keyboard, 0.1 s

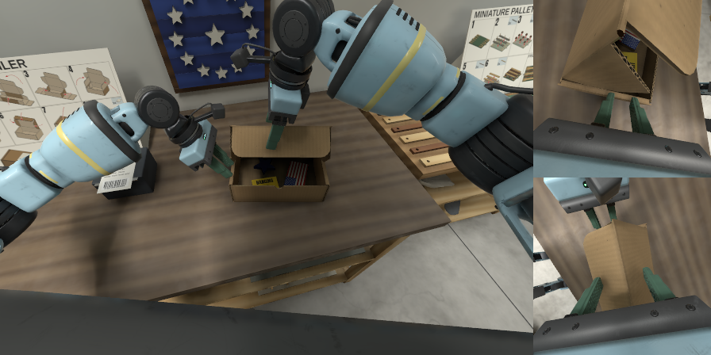R 11 316 371, -20 98 6, 0 -6 100, 71. L -100 426 358, 52 86 0, 1 -1 -100, 28. Base. Head 4 53. Camera 511, 0 79 61, 100 0 0

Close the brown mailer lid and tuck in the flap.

R> f10 s2 i2 x1
